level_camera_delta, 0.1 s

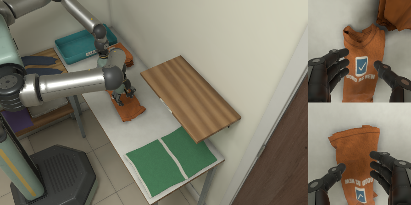R -149 1272 1041, 7 100 -1, -87 5 -49, 49, tips 0 -38 145, 23 29 147, 0 29 147, -23 28 147. L -258 1275 1231, 4 100 2, 86 -5 51, 50, tips 0 39 145, 23 -30 147, 0 -29 147, -23 -29 147. Base. Camera 2130, 1 78 62, 100 -1 0

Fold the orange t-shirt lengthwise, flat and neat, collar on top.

R506502504500500500483t500512500i500495500m500495500r500495500 L501502509499499500484t500488500i500506500m500505500r500505500 B500500500
